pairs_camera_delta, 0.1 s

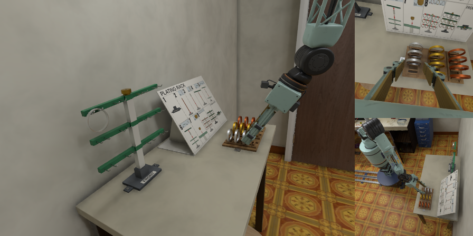R 302 68 772, -36 75 55, 53 -32 78, 70. Camera 404, -10 -94 -33

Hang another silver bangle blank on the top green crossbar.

position x=-1 y=+4 z=+2 rotation rx=+0.3 ry=+0.1 rz=+0.1
